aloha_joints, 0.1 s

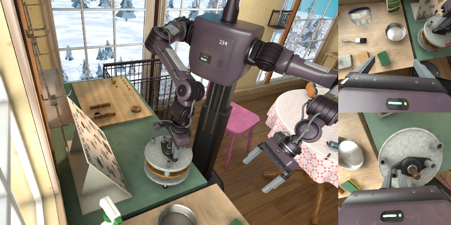R joints 96 -11 -111 58 -73 16 18, 511 96 169, 0 0 -100, -60 -80 0, 16. L joints 132 93 -131 106 -60 12 67, 492 394 259, 44 -36 -83, -64 -77 0, 110. Torso joints 863. Base. Camera 1116 415 836, -70 -43 -57, -59 80 11
[2.298, 1.624, -2.285, 1.858, -1.041, 0.213, 1.174, 1.00, 1.669, -0.199, -1.943, 1.021, -1.275, 0.287, 0.312, 0.15, 0.863, 0.000, 0.000, 0.000]

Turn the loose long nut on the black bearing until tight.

[2.304, 1.623, -2.279, 1.859, -1.052, 0.215, 1.178, 1.00, 1.684, -0.190, -1.950, 1.040, -1.268, 0.298, 0.818, 0.00, 0.859, 0.000, 0.000, -0.001]
